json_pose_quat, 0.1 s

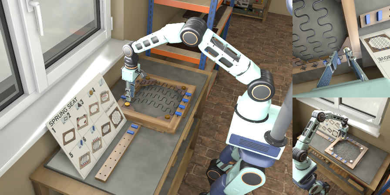R 638 -27 113, 1 0 -100, 1 100 0, 29. Base. Camera 115 1137 1070, 28 -75 -60, -92 -38 5
{"arm": {"position": [0.638, -0.027, 0.113], "rotation": [0.005, 0.003, 1.000, -0.001], "gripper": 0.029}, "base": [0.000, 0.000, 0.000]}

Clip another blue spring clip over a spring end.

{"arm": {"position": [0.612, 0.019, 0.112], "rotation": [0.001, 0.003, 1.000, 0.000]}}
